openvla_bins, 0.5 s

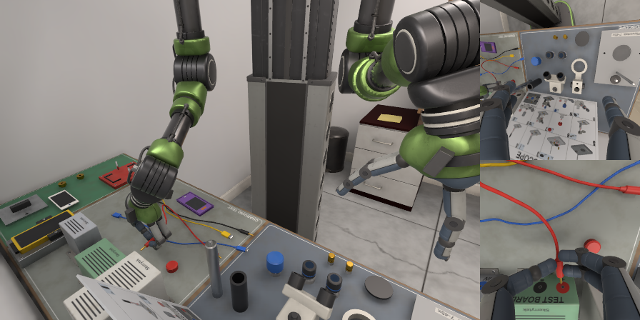R -227 215 704, 4 88 48, 84 23 -50, 4, tips 0 -13 128, 12 6 130, -12 10 130. L 223 80 396, -20 77 61, 70 55 -46, 126, tips 0 75 145, 12 -74 147, -12 -74 147. Base. Camera 569, -5 -88 -48

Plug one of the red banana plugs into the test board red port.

125 141 127 129 128 128 0 128 128 128 128 128 128 128 128 128 128 128 128 128 128 128 255 128 128 128 128 128 128 128 128 128 128 128 128
